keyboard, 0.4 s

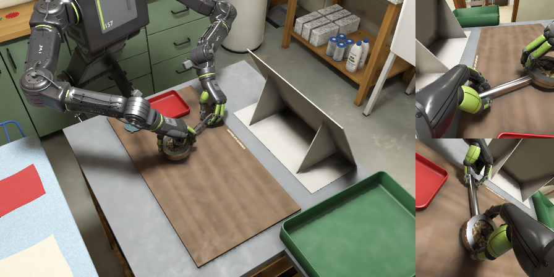R -109 954 857, 0 100 -1, 94 1 35, 84, tips 15 -2 124, 24 96 126, 6 97 125, -10 43 56, -22 42 51. L -9 972 991, -31 87 -40, -79 0 61, 16, tips 16 -32 124, 23 -63 125, 6 -64 125, -10 -43 56, -22 -42 51. Base. Camera 1001, 0 73 68, 100 0 0

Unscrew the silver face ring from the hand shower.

R> s1 q41 x15 thumb 0 -3 2 index 0 2 0 middle 1 3 1 L> x15 thumb 0 -1 -1 index 1 1 0 middle 0 1 0
